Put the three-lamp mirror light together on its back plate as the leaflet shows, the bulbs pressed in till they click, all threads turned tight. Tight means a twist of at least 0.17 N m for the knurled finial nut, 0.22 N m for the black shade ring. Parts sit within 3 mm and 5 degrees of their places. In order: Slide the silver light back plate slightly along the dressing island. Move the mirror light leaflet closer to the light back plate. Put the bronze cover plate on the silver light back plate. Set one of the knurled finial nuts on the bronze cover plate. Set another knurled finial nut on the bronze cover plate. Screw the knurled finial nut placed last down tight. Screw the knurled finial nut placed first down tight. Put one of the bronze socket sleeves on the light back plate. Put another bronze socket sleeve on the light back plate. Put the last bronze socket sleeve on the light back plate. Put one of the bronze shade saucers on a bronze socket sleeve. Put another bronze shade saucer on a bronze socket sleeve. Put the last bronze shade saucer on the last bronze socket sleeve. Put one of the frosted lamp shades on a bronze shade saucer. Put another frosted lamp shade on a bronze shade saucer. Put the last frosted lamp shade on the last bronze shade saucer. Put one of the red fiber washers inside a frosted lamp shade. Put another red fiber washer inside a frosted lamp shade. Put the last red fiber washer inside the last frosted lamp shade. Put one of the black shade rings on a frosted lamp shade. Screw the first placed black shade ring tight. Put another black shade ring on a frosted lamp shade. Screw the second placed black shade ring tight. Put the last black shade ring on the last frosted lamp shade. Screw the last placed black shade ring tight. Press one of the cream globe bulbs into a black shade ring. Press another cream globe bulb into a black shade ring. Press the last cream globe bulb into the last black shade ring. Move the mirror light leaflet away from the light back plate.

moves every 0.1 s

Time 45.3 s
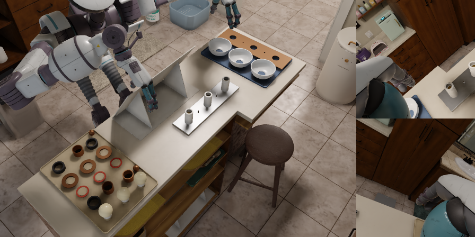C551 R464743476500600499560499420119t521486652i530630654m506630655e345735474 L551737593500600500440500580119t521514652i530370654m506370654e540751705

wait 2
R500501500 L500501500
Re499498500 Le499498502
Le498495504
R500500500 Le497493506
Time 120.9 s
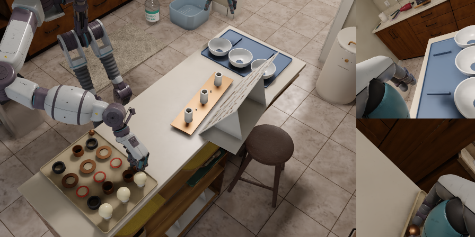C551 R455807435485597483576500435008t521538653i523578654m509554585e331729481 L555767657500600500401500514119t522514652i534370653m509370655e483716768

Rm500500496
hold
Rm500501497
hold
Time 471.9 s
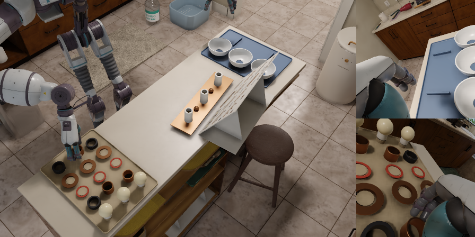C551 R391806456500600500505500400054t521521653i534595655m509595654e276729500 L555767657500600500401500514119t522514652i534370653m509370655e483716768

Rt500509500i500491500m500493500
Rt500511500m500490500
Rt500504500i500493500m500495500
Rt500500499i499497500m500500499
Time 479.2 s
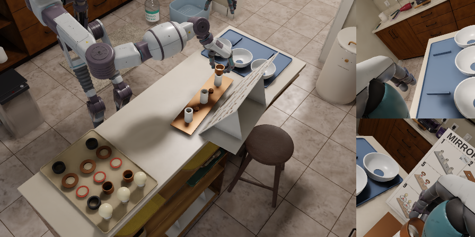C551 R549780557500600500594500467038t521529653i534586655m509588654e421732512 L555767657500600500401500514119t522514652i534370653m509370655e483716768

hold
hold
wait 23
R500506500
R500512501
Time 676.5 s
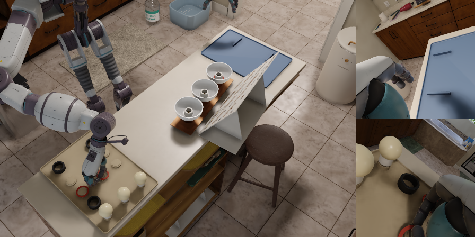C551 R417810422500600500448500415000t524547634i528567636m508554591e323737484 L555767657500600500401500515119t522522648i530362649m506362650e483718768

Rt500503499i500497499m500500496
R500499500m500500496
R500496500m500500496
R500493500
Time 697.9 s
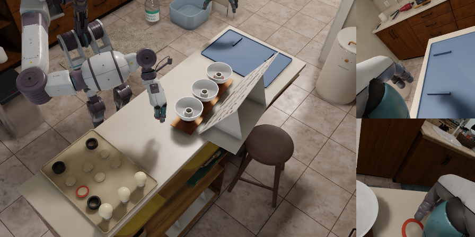C551 R481781487501600499527498404029t521523653i522592655m509554590e361739485 L555767657500600500401500515119t522522648i530362649m506362650e483718768

R542491535500480500500e530495505
R542490535500480499500e530495506
R542490535501481499500e531495507
R542490535501481500500e532494509
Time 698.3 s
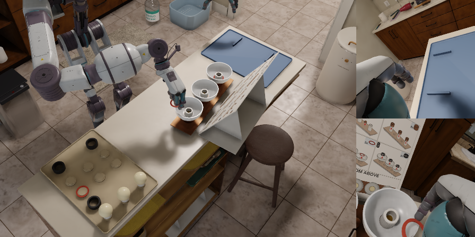C551 R499777502501600499553499415029t521523653i522592655m509554590e375736487 L555767657500600500401500515119t522522648i530362649m506362650e483718768

R541491535501481500500e532495510
R541491534500481499500e531494511
R539493533501480499500e529495511
R536496530501480500500e525497511
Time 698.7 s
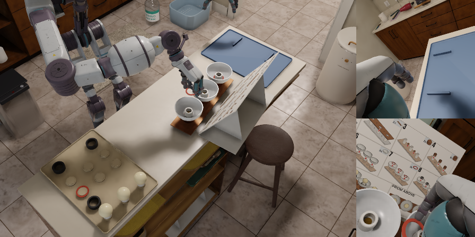C551 R516774516500600499574500433029t521523653i522592655m509554590e388733492 L555767657500600500401500515119t522522648i530362649m506362650e483718768

R531500526501482500500e522500510
R528505523501486499500e519503510
R524511520500490499500e517506511
R517517514500495499500e512509509
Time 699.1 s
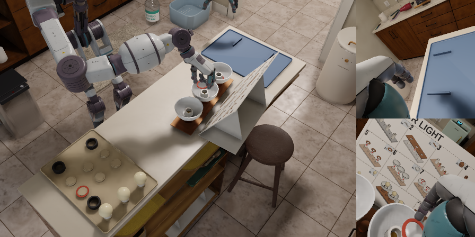C551 R528776526499600500587501450029t521523653i522592655m509554590e398734496 L555767657500600500401500515119t522522648i530362649m506362650e483718768

R510521508e507512507
R503517503e501510503
R501505500
R500500499
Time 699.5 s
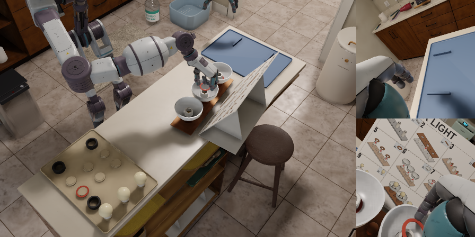C551 R531781528500600500587500451029t521523653i522592655m509554590e400737498 L555767657500600500401500515119t522522648i530362649m506362650e483718768

hold
R500502500
R500508500
R499515500
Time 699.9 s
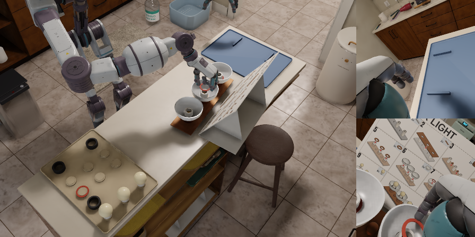C551 R531783528500600500587500451029t521523653i522592655m509554590e400738498 L555767657500600500401500515119t522522648i530362649m506362650e483718768

R499516499
R499513499
R500509500
R500508501
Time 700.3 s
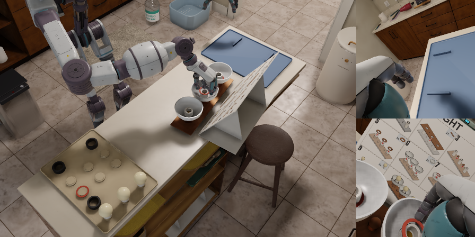C551 R530788528500600500587500451029t521523653i522592655m509554590e399741499 L555767657500600500401500515119t522522648i530362649m506362650e483718768

R500508500
R500508500
R500505500
hold
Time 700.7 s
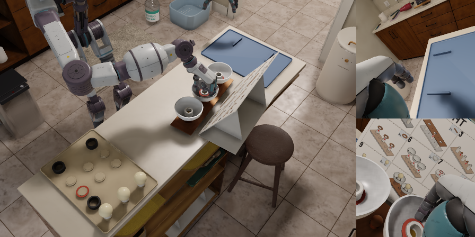C551 R531791528500600500587500451029t521523653i522592655m509554590e399743499 L555767657500600500401500515119t522522648i530362649m506362650e483718768

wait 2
Rt500501500i500499500
Rt500499500i500501500
hold
Rt500498500i500501500
Ri500502500
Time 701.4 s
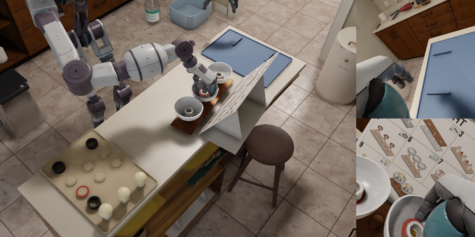C551 R530791528500600500587500451031t521522653i522593655m509554590e399743499 L555767657500600500401500515119t522522648i530362649m506362650e483718768

Rt500497500i499504500
Rt500499500m500500501
Ri500501500m500500502
hold
hold
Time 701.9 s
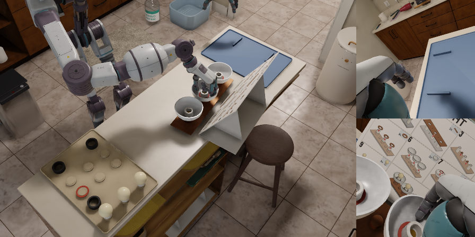C551 R530791528500600500587500451034t521520653i521596655m509554593e399743499 L555767657500600500401500515119t522522648i530362649m506362650e483718768

Rm500500501
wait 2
R500487500e501491497
R499473498e500483495
R493460492e495478491
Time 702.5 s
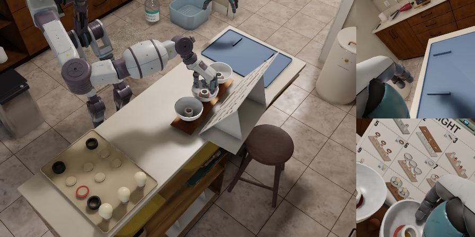C551 R530784527500600500587500451034t521520653i521596655m509554593e399739498 L555767657500600500401500515119t522522648i530362649m506362650e483718768

R484458485t500499500i500501500e486478487
R472468474500499500500e471484481
R464480465501497500500e459491478
R458493459501497500500e451498478
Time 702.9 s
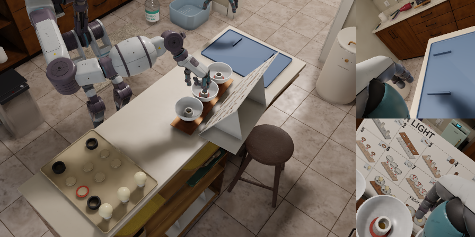C551 R520773518500600499588499453035t521520653i521596655m509554593e388733491 L555767657500600500401500515119t522522648i530362649m506362650e483718768

R457499458501497500500e449500481
R457504459500497500500e448502484
R458507460500497500500e449502487
R458509460500497501500e449503489
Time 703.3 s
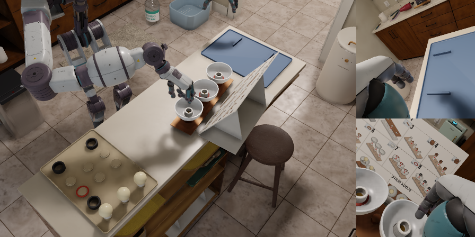C551 R503774502501600499590499456035t521520653i521597655m509554593e366733484 L555767657500600500401500515119t522522648i530362649m506362650e483718768

R457507459501497501500e450501492
R457508459501498500500e450501494
R458507459500498500500e451500496
R458509460500497500500e453500498
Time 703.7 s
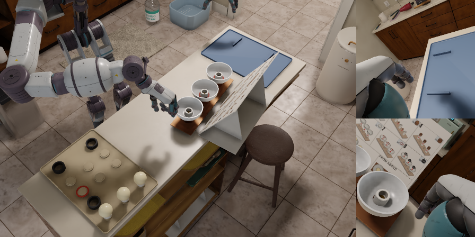C551 R483777483501600499592499460035t521520653i521597655m509554593e346734482 L555767657500600500401500515119t522522648i530362649m506362650e483718768

R458507460500497500500e454499500
R458507460500498500500e456498501
R458508460500498500500e458498503
R458508459501497500500e460498504
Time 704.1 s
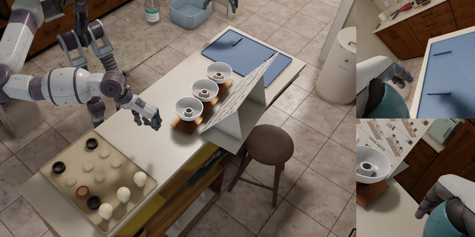C551 R465780467501600499593499464035t521520653i521597655m509554593e327733482 L555767657500600500401500515119t522522648i530362649m506362650e483718768

R458507459e462497505
R457508459500498500500e465498506
R458507459500497500500e467498507
R458507459500497500500e470497507
